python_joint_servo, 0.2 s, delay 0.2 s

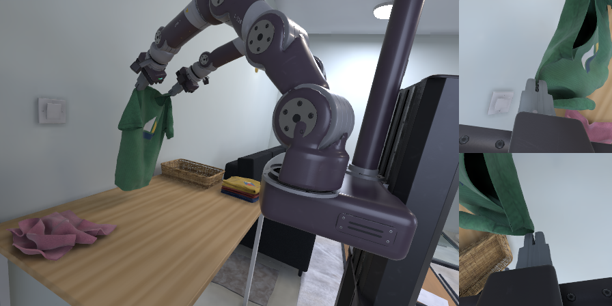R joints 5 24 16 73 -1 14 -94, 691 -242 496, 79 -7 -61, 62 3 79, 1. L joints -21 38 1 69 1 19 -69, 688 -52 497, 74 -29 -61, -67 -13 -73, 2. Torso joints 821. Base. Camera 39 582 463, 37 -91 -19, -90 -40 14
right.servo_j([0.082, 0.413, 0.285, 1.278, -0.014, 0.253, -1.643])
right.gripper.move(0.001)
left.servo_j([-0.365, 0.669, 0.021, 1.204, 0.011, 0.336, -1.210])
left.gripper.move(0.002)
torso.move(0.821)
base.move(0.000, 0.000, 0.000)

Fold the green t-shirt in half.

right.servo_j([0.084, 0.415, 0.286, 1.276, -0.010, 0.252, -1.648])
right.gripper.move(0.003)
left.servo_j([-0.366, 0.673, 0.021, 1.200, 0.010, 0.337, -1.207])
left.gripper.move(0.003)
